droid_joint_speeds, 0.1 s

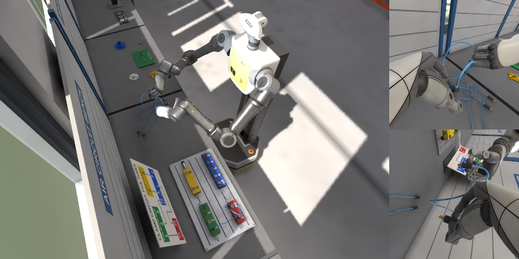R joints 26 39 -25 121 38 -55 -52, 689 -186 229, 83 -7 -56, 10 100 2, 0, tips 18 39 122, 19 62 123, 7 49 67, -11 47 60. L joints 42 20 -27 104 60 -72 43, 635 -44 230, -32 -61 -73, -89 46 1, 0, tips 18 -40 122, 19 -65 123, 7 -48 67, -11 -47 60. Torso joints 793. Base. Camera 853 883 1406, -23 -49 -84, -91 42 0

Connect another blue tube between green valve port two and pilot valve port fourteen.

[0.02, 0.01, 0.00, -0.02, 0.02, 0.01, -0.01, 1.00, 0.000, -0.010, 0.018, -0.011, 0.017, 0.010, 0.000, 0.000, 0.000, 0.000, 0.000, 0.000, 0.00, 0.00, 0.00, 0.00, 0.00, 0.00, 0.00, 0.99, 0.000, 0.000, 0.000, 0.000, 0.000, 0.000, 0.000, 0.000, 0.000, 0.000, 0.000, 0.000, 0.000, 0.000, 0.000, 0.00]
